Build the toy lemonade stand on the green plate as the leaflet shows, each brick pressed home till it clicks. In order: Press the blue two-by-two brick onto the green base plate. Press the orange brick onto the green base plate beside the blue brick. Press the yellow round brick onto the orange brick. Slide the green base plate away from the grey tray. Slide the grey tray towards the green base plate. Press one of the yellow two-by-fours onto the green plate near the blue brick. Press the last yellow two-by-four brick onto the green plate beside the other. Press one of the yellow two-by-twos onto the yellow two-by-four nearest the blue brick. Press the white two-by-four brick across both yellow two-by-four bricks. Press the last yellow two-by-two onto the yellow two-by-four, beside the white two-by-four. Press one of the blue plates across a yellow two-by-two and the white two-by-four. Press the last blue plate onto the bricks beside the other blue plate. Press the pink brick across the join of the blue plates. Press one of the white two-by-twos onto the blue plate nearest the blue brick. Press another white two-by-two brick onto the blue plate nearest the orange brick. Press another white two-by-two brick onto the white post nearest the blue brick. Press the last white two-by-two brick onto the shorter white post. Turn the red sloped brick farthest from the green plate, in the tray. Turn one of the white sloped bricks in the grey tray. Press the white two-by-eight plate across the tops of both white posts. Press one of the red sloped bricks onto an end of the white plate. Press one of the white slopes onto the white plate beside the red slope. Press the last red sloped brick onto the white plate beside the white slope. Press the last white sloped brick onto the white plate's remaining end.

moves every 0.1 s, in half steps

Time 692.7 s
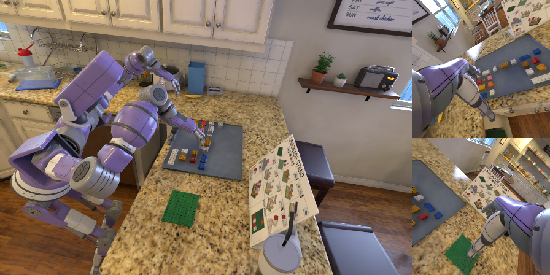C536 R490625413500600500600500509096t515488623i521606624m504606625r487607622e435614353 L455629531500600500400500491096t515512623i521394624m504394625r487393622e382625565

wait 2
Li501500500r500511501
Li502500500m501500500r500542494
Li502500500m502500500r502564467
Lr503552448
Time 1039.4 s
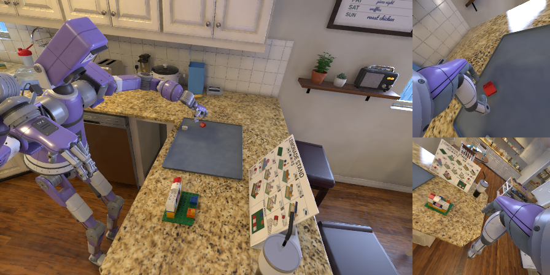C536 R422602352500600500597500476096t515488623i521606624m504606625r487607622e360611329 L506686557503600505429506430025t516481606i516426608m506456574r490459566e416628564

L513516504500500497500e508500494
L524534507
L521546504500502497500
L513554504
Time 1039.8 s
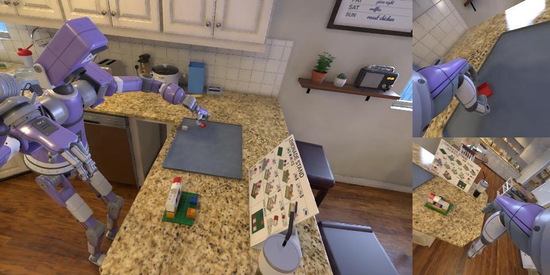C536 R423602352500600500597500476096t515488623i521606624m504606625r487607622e360611329 L510694558505600504428507431025t516481606i516426608m506456574r490459566e418630562

L506548503
L501534501
L500518500
L496516499
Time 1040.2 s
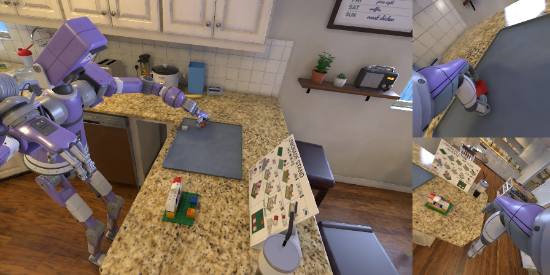C536 R422602352500600500597500476096t515488623i521606624m504606625r487607622e360611329 L510698558506600505428508431025t516481606i516426608m506456572r490459566e419633560

hold
Lm500500503
Lt500498500i500503500
Lt501496500i501505500
hold
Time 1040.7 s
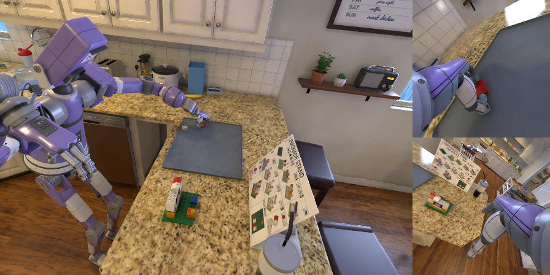C536 R422602352500600500597500476096t515488623i521606624m504606625r487607622e360611329 L510698558506600505428508431021t517478606i517429608m506456572r490459566e419633560

Lt500497500i500505500
Li500505500
Lt500497500i500505500
Lt500501500i500501500
Lt500498499i501503498m500501501r500500499
Lt500494498i501507497m500500498r500500497
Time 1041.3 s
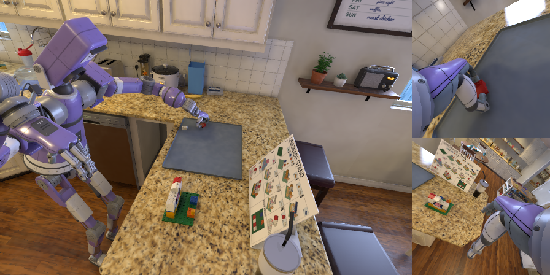C536 R422602352500600500597500476096t515488623i521606624m504606625r487607622e360611329 L510698558506600505428508431017t517477606i517433608m506456572r490459566e419633560

Lt501491497i502510495m500500497
Li502509496m500500497r500500497
Lt501490497i502511496m500500497r500500497
Lm500500497
Lt500491497m500500497r500499497
Lm500500497r500499497
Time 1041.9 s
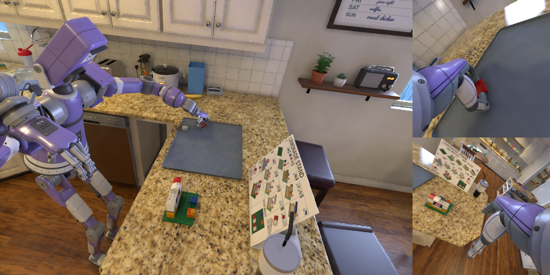C536 R422602352500600500597500476096t515488623i521606624m504606625r487607622e360611329 L510698558506600505428507431016t517475606i518433607m506455566r490459560e419633560

hold
Lm500500498r500499497
hold
L500510500
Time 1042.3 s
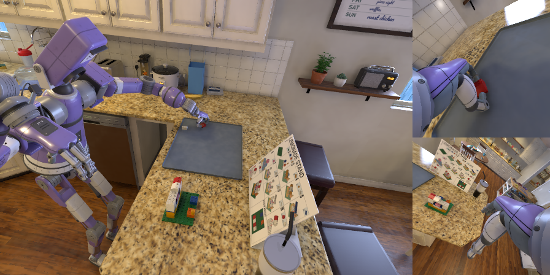C536 R422602352500600500597500476096t515488623i521606624m504606625r487607622e360611329 L510698558506600504428507431016t517475606i518433607m506455563r490458556e419633560

L500494500
L499476499
L497450489500504500500
L494436472500506500500
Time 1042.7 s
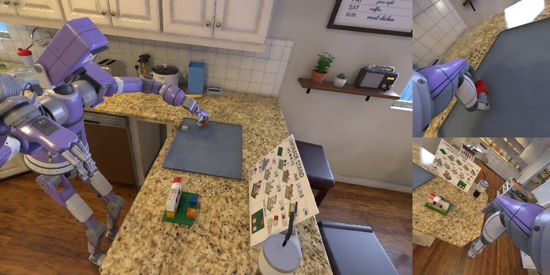C536 R423602352500600500597500476096t515488623i521606624m504606625r487607622e360611329 L510693557505600504427507432016t517475607i518433607m506455563r490457556e418631562

L488442441500510500500
L485460412499514501500
L484472397499516501500e514494491
L483480393499516501500
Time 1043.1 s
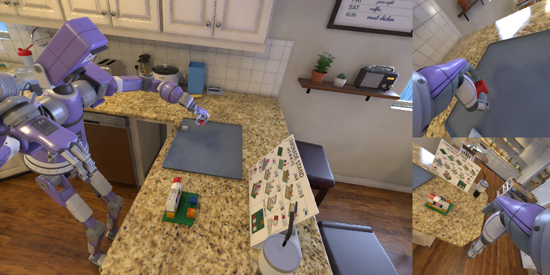C536 R422602352500600500597500476096t515488623i521606624m504606625r487607622e360611329 L507683540506600503421507439016t517475607i518434607m506455563r490457556e419628562

L481482391499516501500
L481484394499516501500
L483484395500518503500
L483484393500518503500e534506466
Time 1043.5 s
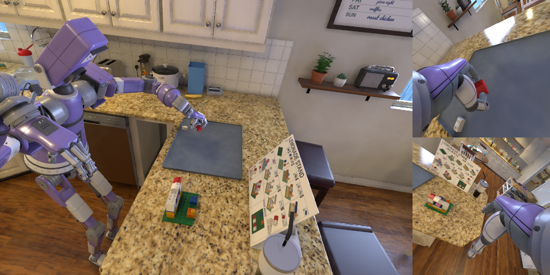C536 R422602352500600500597500476096t515488623i521606624m504606625r487607622e360611329 L503679517506600502414506449016t517475607i518434607m506455563r490457556e425630557

L481484391499516501500e538504462
L481484394497516503500
L481484391497518503500t500490495i501510497r500499500
L481480391499516501500
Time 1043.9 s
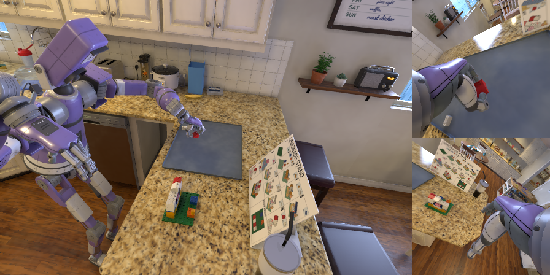C536 R422602352500600500597500476096t515488623i521606624m504606625r487607622e360611329 L498675493505600500408505461016t517475607i518434607m506455563r490457556e433632547

L481484394499516501500
L481484394499516501500e538502436
L481484394499516501500e536498432
L481484391499518501500e534498426
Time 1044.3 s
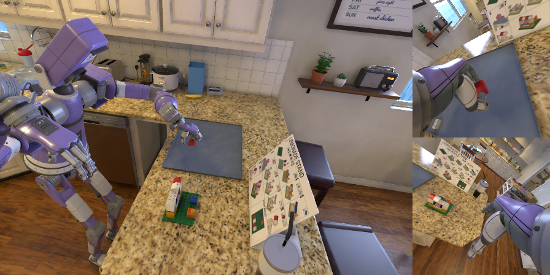C536 R422602352500600500597500476096t515488623i521606624m504606625r487607622e360611329 L494671469504600499404504472016t517475607i517434608m506455563r490457556e441633533

L483484393499516501500e531498423
L483482393499516501500e526498419
L483482393500516500500e522496418
L481482391499518499500e518492416
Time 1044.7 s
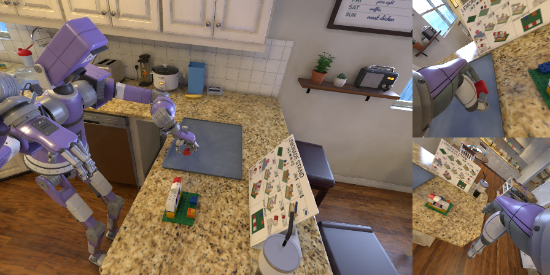C536 R422602352500600500597500476096t515488623i521606624m504606625r487607622e360611329 L490668448503600498402502483016t517475607i517434608m506455563r490457556e447632515

L480488393497518500500e512492417
L481488394497516500500
L481492391499516501500
L480496390499516501500
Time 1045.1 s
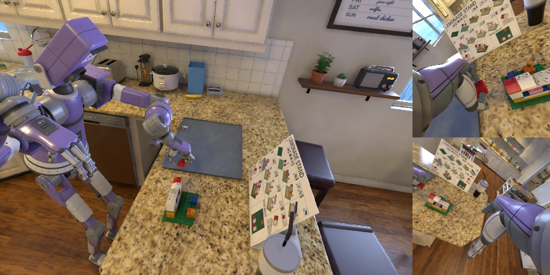C536 R422602352500600500597500476096t515488623i521606624m504606625r487607622e360611329 L486665422502600497400502497016t517475607i517434608m506455563r490457556e449631496

L481498394497516500500
L483500401499516499500e488488421
L484502414499514499500e486486429
L488504427497512500500e484490442
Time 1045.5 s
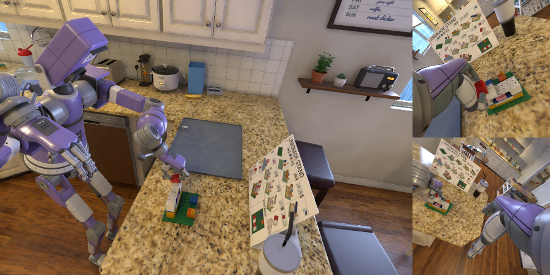C536 R422602352500600500597500476096t515488623i521606624m504606625r487607622e360611329 L482665400501600497400501508016t517475607i517433608m506455563r490457556e446629478

L491510443497510500500e488488458
L494516463e493486473
L499510482499504499500
hold
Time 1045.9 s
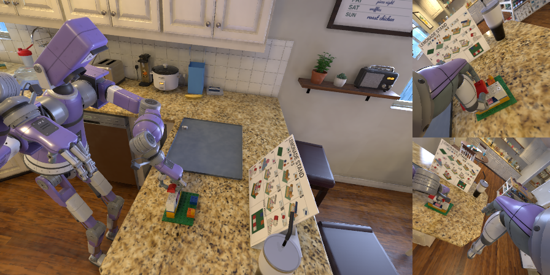C536 R422602352500600500597500476096t515488623i521606624m504606625r487607622e360611329 L480667391501600496401501513016t517475607i517433608m506455563r490457556e444626471

hold
hold
L500506500500498500500
L501514501e501494501
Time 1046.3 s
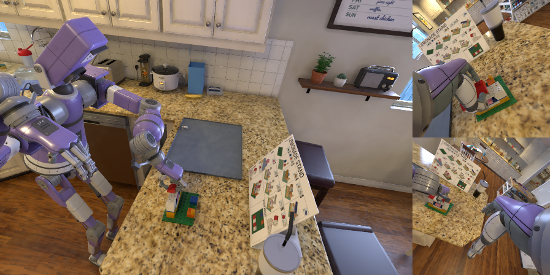C536 R422602352500600500597500476096t515488623i521606624m504606625r487607622e360611329 L480668391501600496401502513016t517475607i517433608m506455563r490457556e444626471

L501524501501500499500e503490503
L501526501e501500501
L501526501
L501520501
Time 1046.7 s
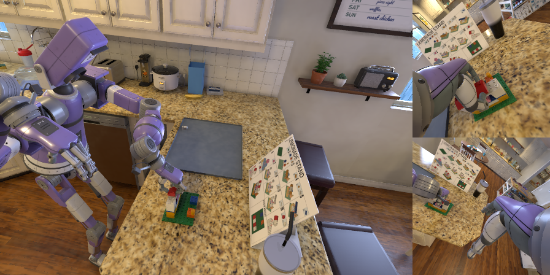C536 R422602352500600500597500476096t515488623i521606624m504606625r487607622e360611329 L481673391502600496401502513016t517475607i517433608m506455563r490457556e444626471

L501510504
L501506504
L503506503
L504506501
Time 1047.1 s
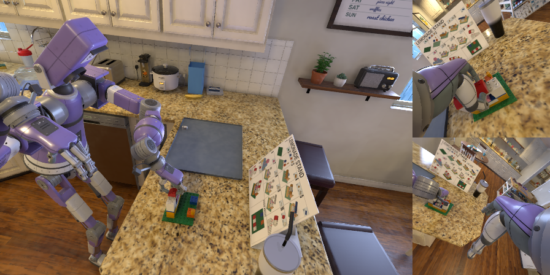C536 R422602352500600500597500476096t515488623i521606624m504606625r487607622e360611329 L481674391502600496401503513016t517475607i517433608m506455563r490457556e444627472

hold
L503506500
L503510500
L500516500
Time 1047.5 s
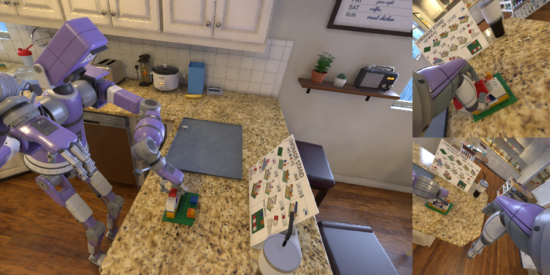C536 R422602352500600500597500476096t515488623i521606624m504606625r487607622e360611329 L481674391502600496401503513016t517475607i517433608m506455563r490457556e444627472

L499520501
L500522500
L501524501
L501526501
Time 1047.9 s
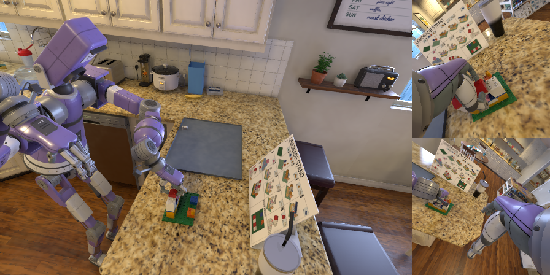C536 R422602353500600500597500476096t515488623i521606624m504606625r487607622e360611329 L481675391503600496401503513016t517474605i517432608m506455563r490457556e444628472

L501526501t500492498i502512495
hold
L501526501
hold
L501524501t501494499i502509497
L501514501t500498500i500503499
L501504501t500501500i500499500
L501500501t500502500
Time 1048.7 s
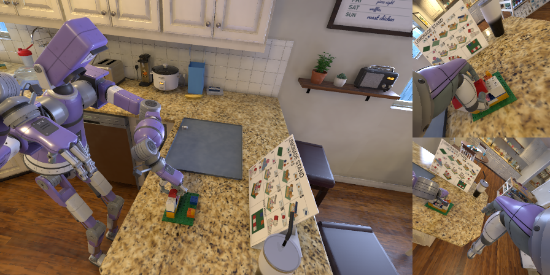C536 R422602352500600500597500476096t515488623i521606624m504606625r487607622e360611329 L481675391502600496401502513016t517475605i517432608m506455563r490457556e444628472

L501498501t500503500i500498500
L500496500t499503500i499497500
L500492500t499504500i499494500m500500502r500501501
L500482500t499503501i499496500m500501505r500501505
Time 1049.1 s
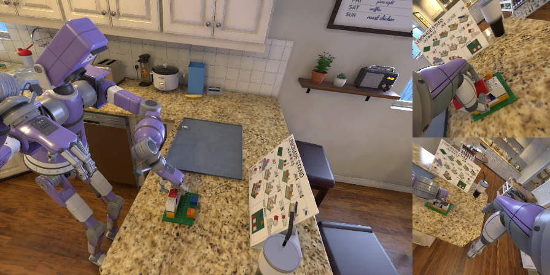C536 R422602352500600500597500476096t515488623i521606624m504606625r487607622e360611329 L481674391502600496401502513022t517478605i517428608m506455563r490457556e444628472

L500472500m500500506r500501505
L500460503m500500506r500501505e504474504
L500454511500504500500m500500506r500501505e510470516
L500458540500514500500m500501505r500501504
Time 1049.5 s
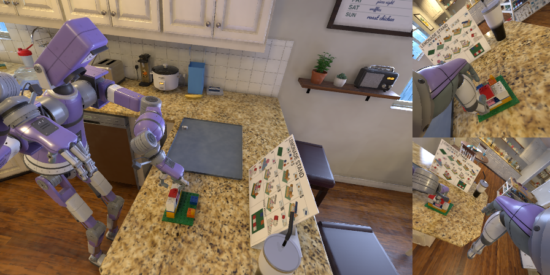C536 R422602352500600500597500476096t515488623i521606624m504606625r487607622e360611329 L481666393502600496401503515024t516480606i516426608m506456571r490458563e445623474

L500468568500522500500r500501503
L502480592500526500500
L502494603500528500500
L500502607500530500500e503504630
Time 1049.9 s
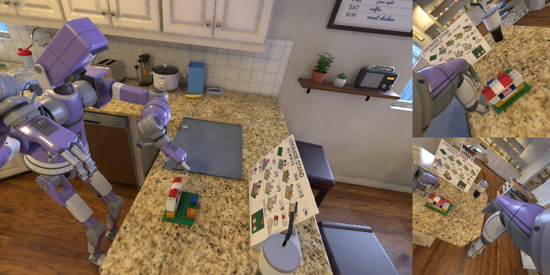C536 R422602352500600500597500476096t515488623i521606624m504606625r487607622e360611329 L482661411503600495406504533024t516480606i516426608m506456574r490459565e450623497

L500504605501530501500r500500501e492500627
L502508609501532501500e481504627
L500514607500530500500e471508623
L500518607500530500500e461506619
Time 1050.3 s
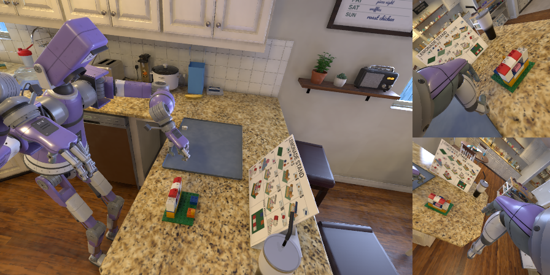C536 R422602352500600500597500476096t515488623i521606624m504606625r487607622e360611329 L482663434502600495416505553024t516480606i516426608m506456574r490459566e447624524

L500520607500530500500
L502520606500530500500
L500522605500530500500
L500520605500530500500
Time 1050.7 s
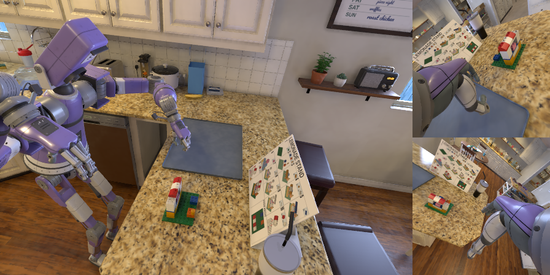C536 R422602352500600500597500476096t515488623i521606624m504606625r487607622e360611329 L482667457502600495430505571024t516480606i516426608m506456574r490459566e435624547

L502520606500530500500
L503522607500530500500
L502520606500530500500
L502520606500530500500
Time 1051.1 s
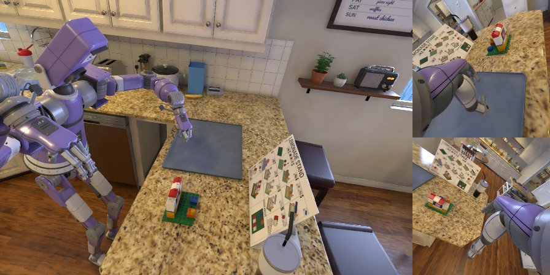C536 R422602352500600500597500476096t515488623i521606624m504606625r487607622e360611329 L482671478501600494445506583024t516480606i516426608m506456574r490459566e422624560

L500520605501530499500
L500520605501530499500e468488524
L500522605500530500500
L502520603500530500500
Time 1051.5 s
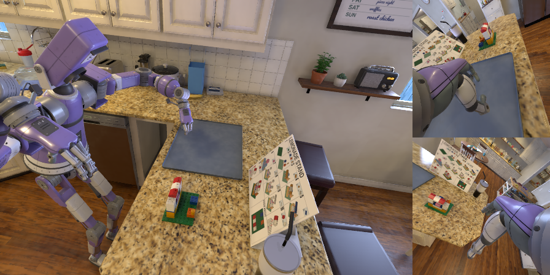C536 R422602352500600500597500476096t515488623i521606624m504606625r487607622e360611329 L482676504501600494468506594024t516480606i516426608m506456574r490459566e414622567

L502520603501530499500
L502520606501532499500
L500520602501532499500
L500520602501530499500
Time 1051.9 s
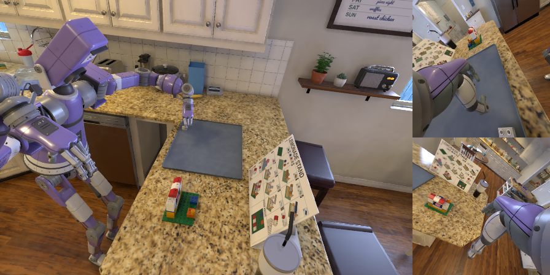C536 R422602352500600500597500476096t515488623i521606624m504606625r487607622e360611329 L483680527501600493491507599024t516480606i516426608m506456574r490459566e413623567

L500520593503526500500
L502518583503524500500
L502516566503522500500
L502518552503518500500
